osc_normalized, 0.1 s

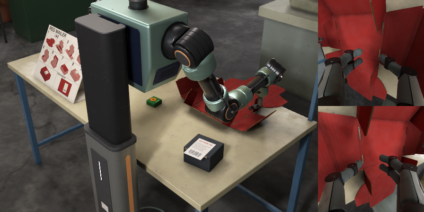R 545 -124 89, 0 48 -88, -1 88 48, 36, tips 0 -27 146, 12 26 146, -12 26 147. L 543 130 91, 1 -49 -87, 0 87 -49, 36, tips 0 27 146, 12 -26 147, -12 -26 147. Base. Camera -774 -1050 1048, 56 64 -52, 75 -66 -3

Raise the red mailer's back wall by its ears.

[-0.004, -0.001, 0.002, 0.000, 0.000, 0.000, 0.43, 0.000, 0.000, 0.000, 0.000, 0.000, 0.000, 0.000, 0.000, 0.000, 0.002, 0.000, 0.003, 0.004, 0.007, 0.000, 0.43, 0.000, 0.000, 0.000, 0.000, 0.000, 0.000, 0.000, 0.000, 0.000, 0.000, 0.000, 0.000]
